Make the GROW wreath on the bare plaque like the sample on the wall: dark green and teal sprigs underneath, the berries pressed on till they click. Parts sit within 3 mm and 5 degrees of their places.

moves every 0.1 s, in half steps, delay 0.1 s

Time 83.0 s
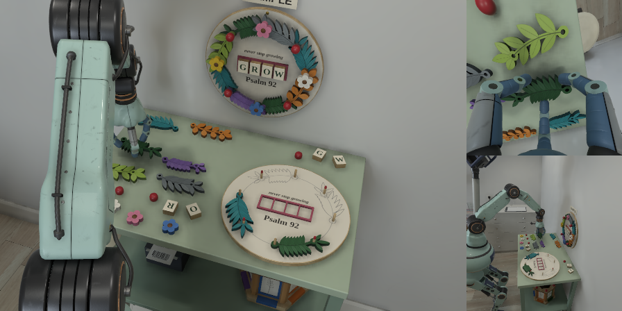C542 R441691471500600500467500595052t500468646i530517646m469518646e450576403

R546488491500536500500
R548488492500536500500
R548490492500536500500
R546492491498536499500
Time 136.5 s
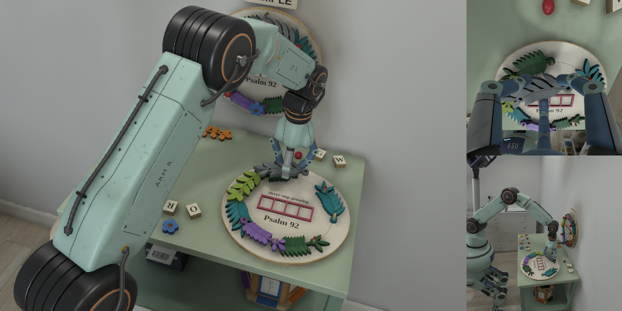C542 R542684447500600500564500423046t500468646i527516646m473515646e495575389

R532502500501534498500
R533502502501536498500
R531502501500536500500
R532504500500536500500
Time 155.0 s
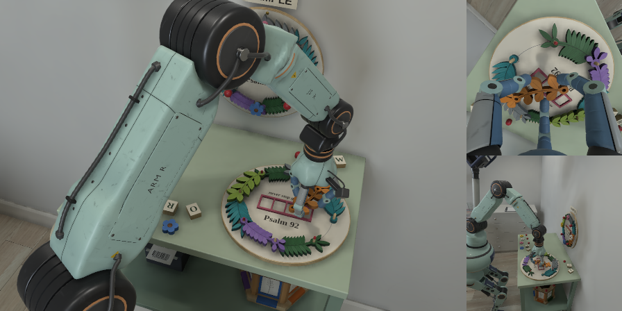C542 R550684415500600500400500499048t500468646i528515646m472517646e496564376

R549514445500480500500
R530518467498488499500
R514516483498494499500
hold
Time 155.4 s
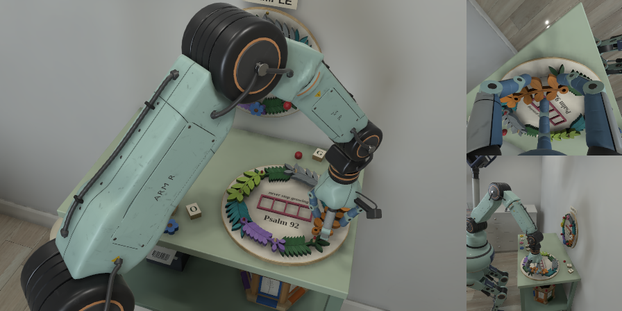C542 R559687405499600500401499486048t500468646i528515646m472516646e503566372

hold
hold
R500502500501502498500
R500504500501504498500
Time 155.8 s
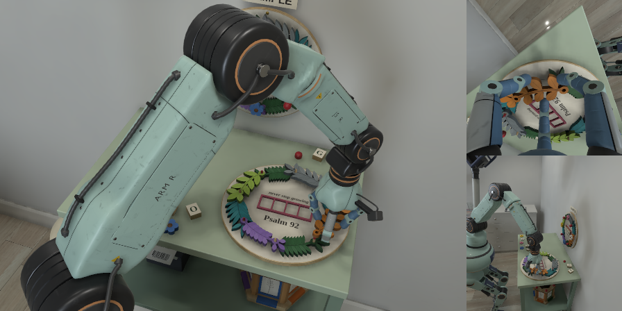C542 R560688404500600500401500486048t500468646i528515646m472516646e503567372

R500506500
R500508500
R500508500
R500506500i489493496
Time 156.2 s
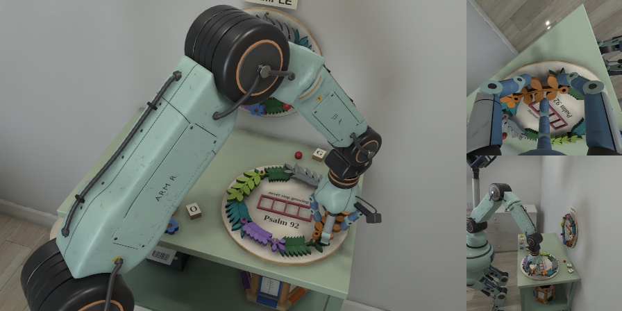C542 R560689404500600500401500488048t500468646i528515646m472516646e504567372

R500506500
R500506500
hold
hold
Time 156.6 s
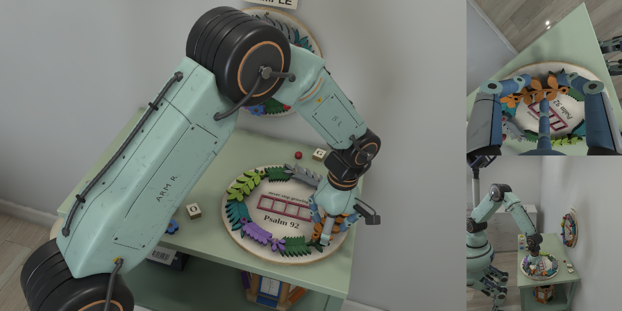C542 R560690404500600500401500488048t500468646i528515646m472516646e504568373

hold
R500504500
R500510500
R500514500
R500512500
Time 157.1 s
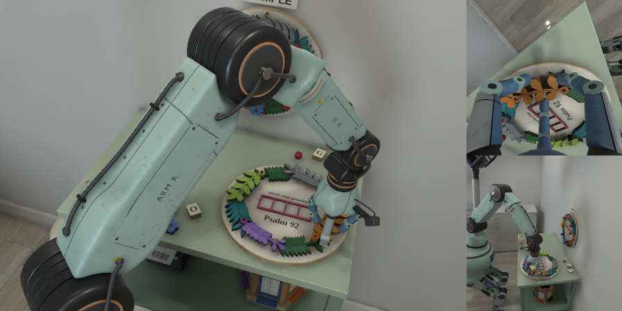C542 R559691404500600500401500488048t500468646i528515646m472516646e505568373

R500508500
hold
hold
hold
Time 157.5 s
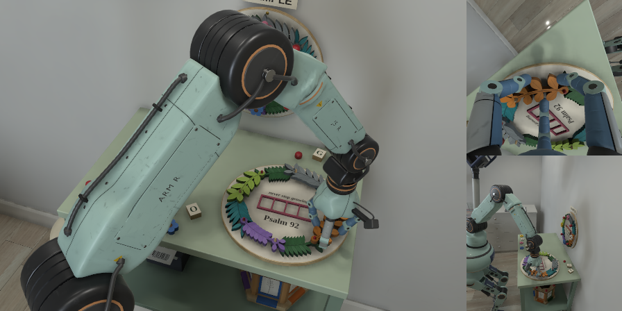C542 R559693404500600500401500488048t500468646i528515646m472516646e505569373

Rt500504499i495496498m504498499
Rt500501500i499500500m501500500
Rt500498500i502501500m498501500
Rt500497500i502501500m498501500
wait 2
R500490500t500501500
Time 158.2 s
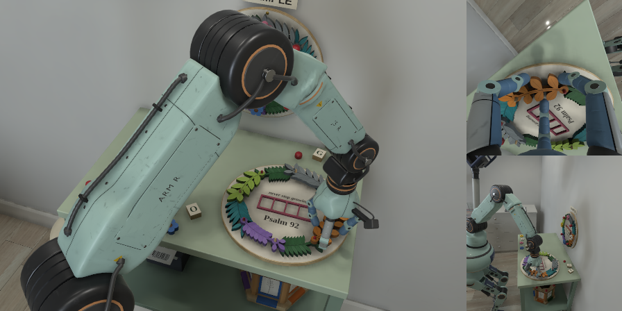C542 R560693404500600500401500488054t500464646i530517646m470518646e505569373

R497474501t500500501i501501500m499501500
R475464504499498502500t500499500
R436466512499496502500i502501500
R402474519500496500500t500499500m499500500
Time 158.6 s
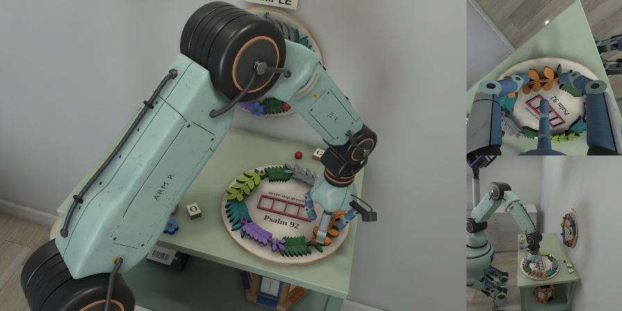C542 R555687405500600500401500487055t500464647i531517646m469518646e502566372

R388482520500494500500
R385490521500494500500
R385494521499494502500i500501500
R385494521501494503500
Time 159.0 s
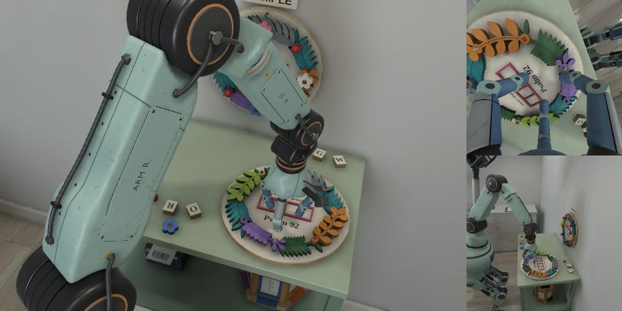C542 R531684409501600500402501483057t500463647i532518646m468518646e488557371

R384496522502494501500
R380500522499494502500
R383500521499494502500
R384502522501492503500
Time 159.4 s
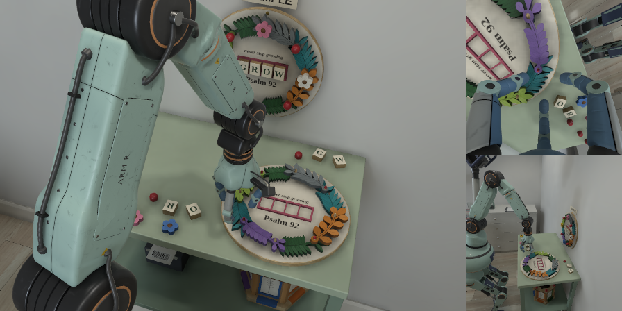C542 R505683414501600500402501478057t500463647i532519646m468518646e475552370

R384502522501492503500
R384502522501494503500
R382504523501494503500
R382506523499494502500
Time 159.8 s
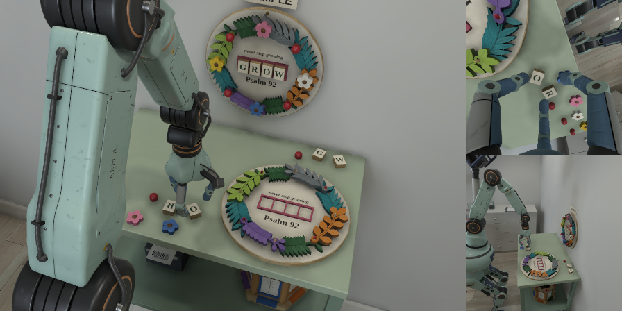C542 R479684418500600500404501473057t500463647i532519646m468518646e466550370

R384508522499494502500
R382508523501494503500
R382510523501494503500
R382510523501494503500
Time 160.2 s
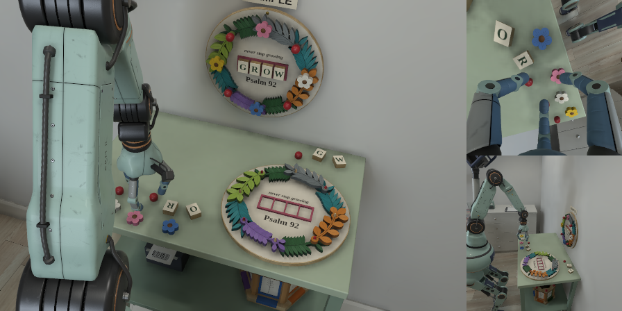C542 R453685423501600500405501468057t500463647i532519646m468518646e458550373

R384512522499494502500
R387516522499494502500
R393520523502494501500
R411524519
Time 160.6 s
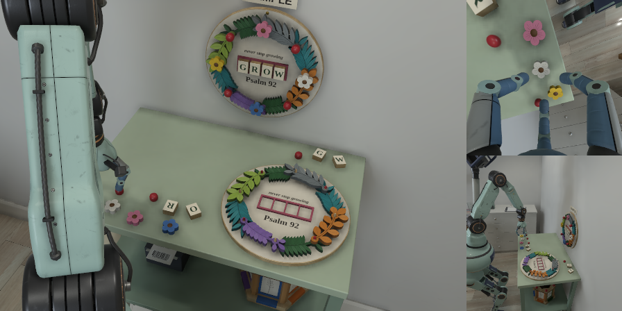C542 R428688427501600500407501464057t500463647i532519646m468518646e448554379

R443524512501498503500
R471520507
R489510503
hold
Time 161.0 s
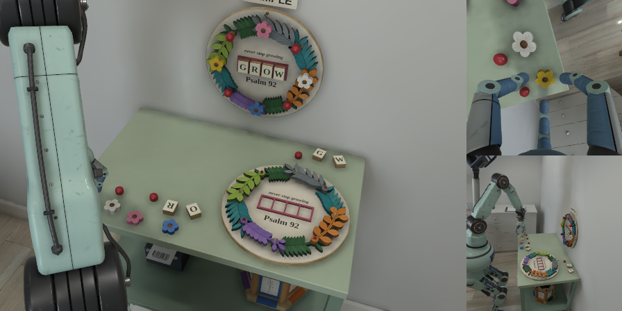C542 R417693429500600500407500462057t500463647i532519646m468518646e441558385

hold
hold
R500512500t500505500i497498500m504498500
R498526499
R498530499t500505500i497498500m504498500
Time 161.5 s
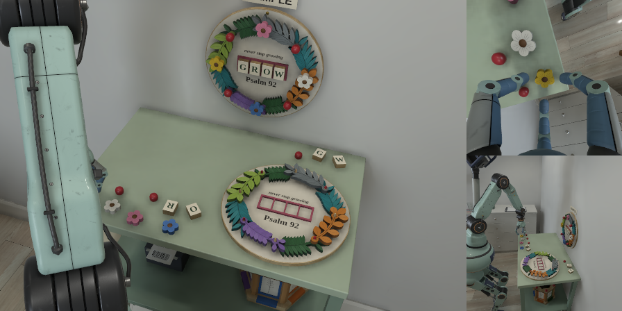C542 R417693429500600500407500462056t500464647i531518646m469518646e441559385

R500526500500502500500i497498500m503498500
Rt500503499i496498499m504498499
R500504500500500500500t500501500i498499500m501499500
Rt500504499i496497499m505497499
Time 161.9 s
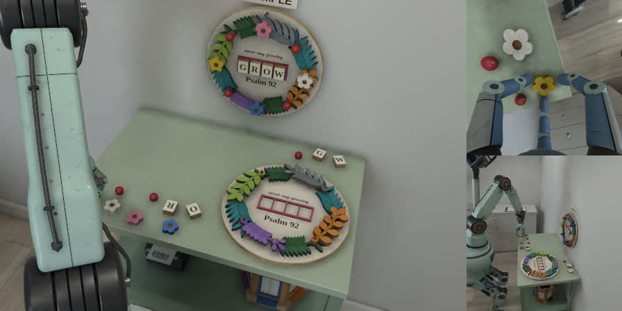C542 R417698429500600500407500463046t500469646i528516646m473515646e440562389

Rt500508498i491495498m509495497
Rt500512496i487492495m514492495
Rt500512496i487492495m514492494
Rt500510497i488493496m511494496
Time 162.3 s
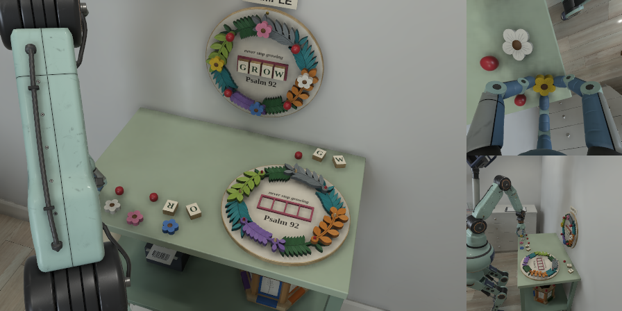C542 R417699429500600500407500463030t500476645i521512644m481511644e439562389

Rt500510497i489493496
R500496500t500506499i494496498m504497499
R504482500
R513466501i495495497m505497498
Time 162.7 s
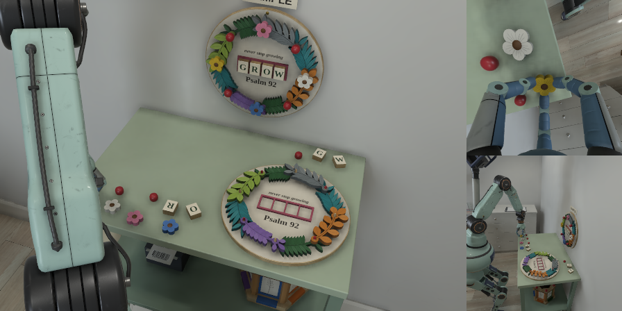C542 R417698429500600500407500463028t500477645i520512645m482510644e440562389

R547458501
R585458504
R608464508500498500500
R618472506t500507497i494494497m506496497
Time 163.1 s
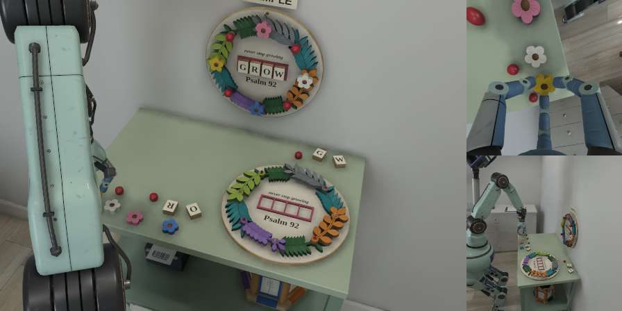C542 R427690429500600501407500463029t500477646i520512645m482511644e446556383

R619480505498498499500t500508496i492493496m508495496
R622484507499498497500t500510496i490492496m509494496
R621488508t500510496i490492495m510494496
R620490507501498498500m509494496
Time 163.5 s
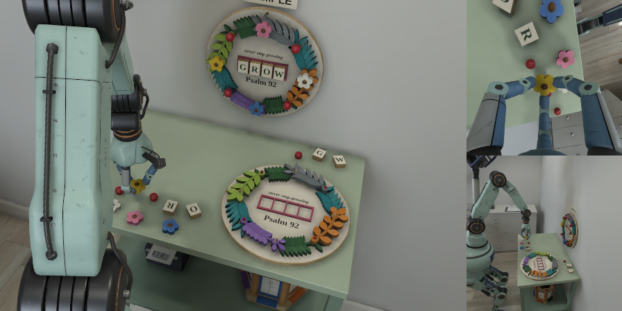C542 R453685431499600500408499461028t500477645i520512645m483510644e457553378

R620494507
R622496507499498497500
R622498507499498497500
R621502508
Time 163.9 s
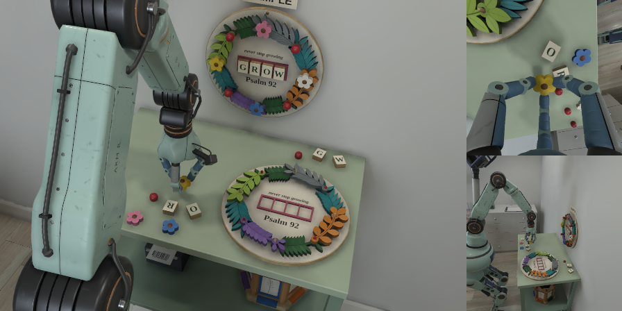C542 R479683433499600500408499460028t500477645i520512645m483510644e466554378

R617508508499498497500
R604512506
R578518505501498498500
R542522503
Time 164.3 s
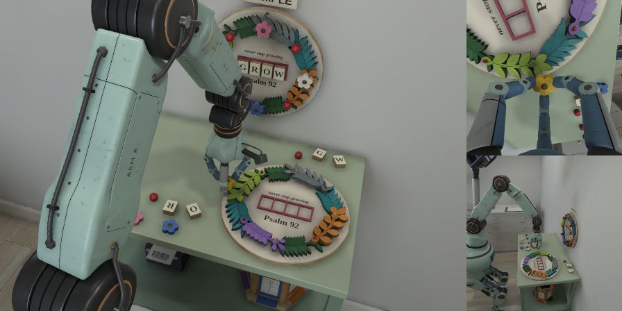C542 R505685434499600500409499459028t500477645i520512645m483510644e477559381

R515514502
R504506500
hold
hold
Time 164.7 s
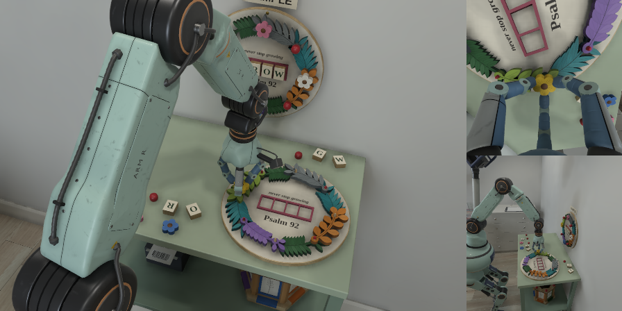C542 R511688435500600500409500458028t500477645i520512645m483510644e480561383

R497502501500498500500
R496506500
R498506499500498500500i490491495
R500506500
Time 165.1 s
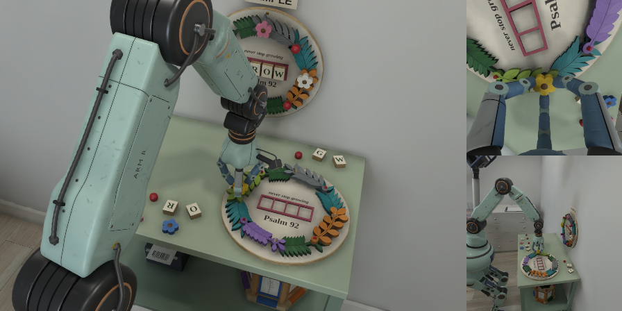C542 R510689435500600500410500457028t500477645i520512645m483510644e480562383

R500508500
R500508500
R500508500
R500508500
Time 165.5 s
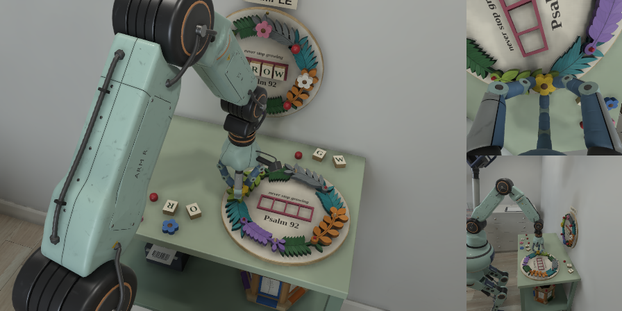C542 R510690435500600500410500457028t500477645i520511645m483510644e481562384

R500506500
hold
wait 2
Rt500505498i495495498m504497498
Rt500501500i499500500m501500500
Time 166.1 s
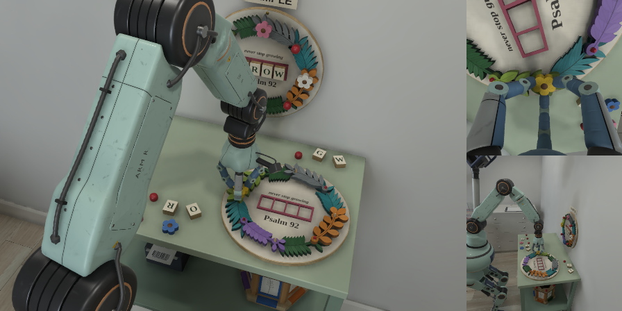C542 R510691435500600500410500457028t500477645i520511645m483510644e481563385

Rt500498500i502501500m498501500
Rt500496500i503502500m497502500
hold
Rm498501500
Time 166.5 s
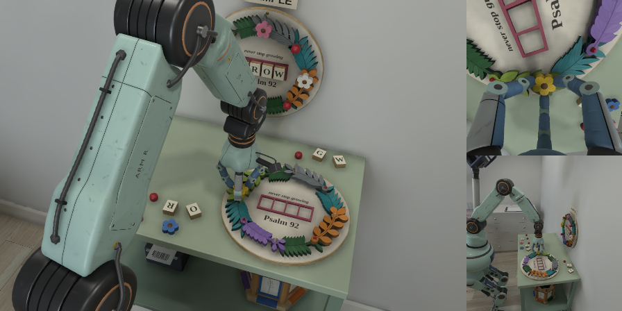C542 R510691435500600500410500457032t500475646i522513645m481511645e481563385

Rt500498500m496502501
Rt500498501i502501501m495502502
R500490500t500498501i502501501m495503502
R498474499t500498501i502501501
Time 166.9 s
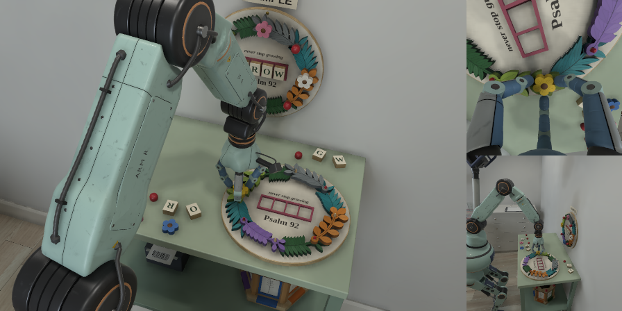C542 R510691435500600500410500457039t500471646i524514645m477513646e481563385

R477466496i502501501
R438466493m499501500
R405476490500502500500
R388486488500504500500m499500500
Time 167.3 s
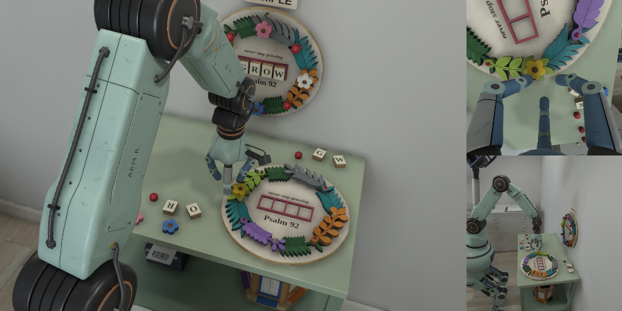C542 R501684433500600501410500457043t500470647i526515646m474515646e476558381

R385496488
R383500487499502502500
R383502487499504502500
R385506488499504502500
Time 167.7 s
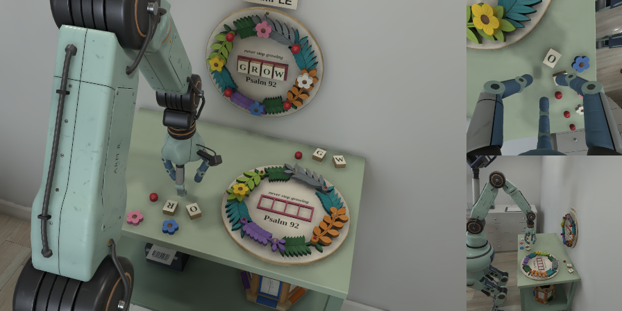C542 R476683430501600500409501459044t500470647i526515647m474515646e466553376

R383510487
R383514487499502502500
R388520488501504503500
R396526490
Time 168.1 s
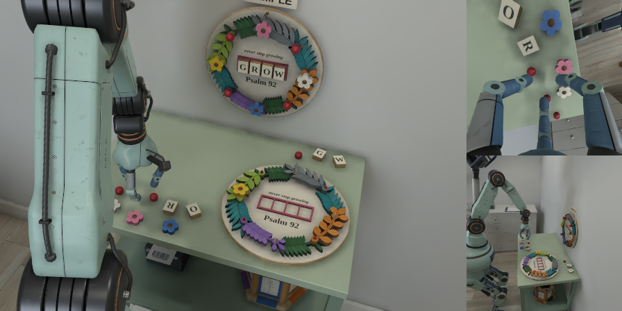C542 R450685427501600500408501462044t500470647i526515647m474515646e457552376

R418530491499502502500
R450530495
R476524498
hold
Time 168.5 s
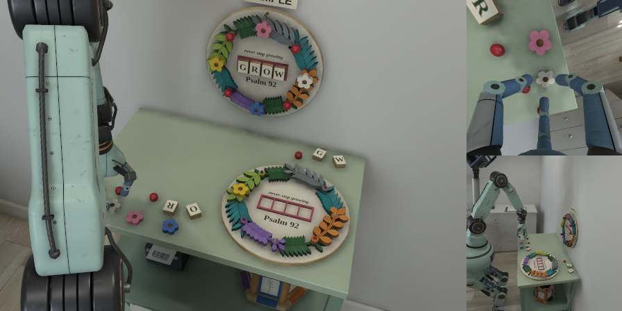C542 R435692426501600500407501463044t500470647i526515647m474515646e450555381

hold
R500500500
hold
R500508500
